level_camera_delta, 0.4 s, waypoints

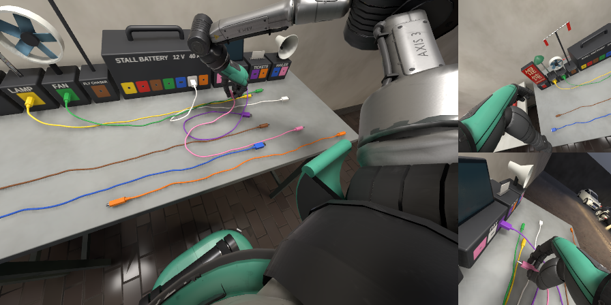R 53 334 484, 1 99 13, 97 -4 23, 7, tips 15 34 124, 24 57 126, 6 55 125, -10 43 56, -22 42 51. L -396 -52 43, 0 100 0, 56 0 -83, 96, tips 15 12 123, 21 -106 124, 4 -106 125, -13 -107 122, -28 -104 102. Base. Head -34 46. Camera 387, 10 82 56, 99 -12 0

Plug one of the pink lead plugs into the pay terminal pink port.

R489501527500500500493t501513496i498492497m499494497r500500500l501499501 L500500500500500500500 B500500500
